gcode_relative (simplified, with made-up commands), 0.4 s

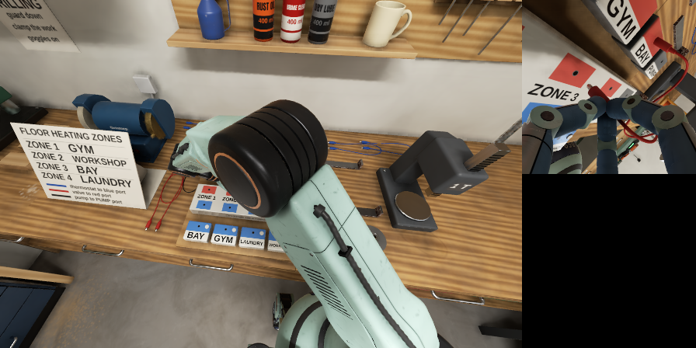R 372 277 126, 20 -71 -68, 19 -65 74, 1, tips 0 -11 147, 7 2 143, -7 2 143. Base. Camera 41 219 675, 57 7 -82, 13 -99 0

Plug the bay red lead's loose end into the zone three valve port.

G91 G1 X-0.1 Y0.5 Z-5.0 A0.0 B0.0 C0.0 S0.0
